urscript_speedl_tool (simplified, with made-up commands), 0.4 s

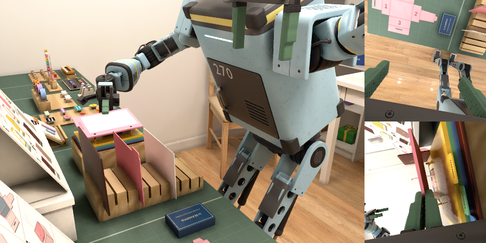R -242 380 1006, 17 14 -97, -8 99 13, 4. L 134 104 598, 0 100 0, -49 0 87, 110. Base. Camera 506, 0 38 93, 100 0 0

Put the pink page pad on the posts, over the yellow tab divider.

right: speedl(in_tool([-0.003, 0.013, 0.000, 0.02, 0.02, 0.01]), a=5)
right: rq_move(255)
left: speedl(in_tool([0.000, 0.000, 0.000, 0.00, 0.00, 0.00]), a=5)
left: rq_move(0)
set_base([0.000, 0.000, 0.000])
